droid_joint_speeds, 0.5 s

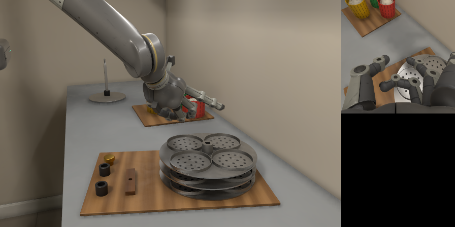R joints 71 65 34 78 4 56 -35, 622 -361 143, 52 48 -71, 68 -74 0, 45, tips 0 -35 176, 30 127 155, 0 33 178, -30 -25 119. Torso joints 917. Base. Camera 277 -1125 434, 37 87 -33, 92 -39 -1

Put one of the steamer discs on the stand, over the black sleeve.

[-0.05, 0.22, -0.14, -0.62, 0.02, 0.19, 0.15, 0.71, 0.000, 0.000, 0.000, 0.000, 0.000, 0.000, 0.000, 0.000, 0.000, 0.000, 0.000, 0.000, 0.000, 0.000, 0.000, 0.000]
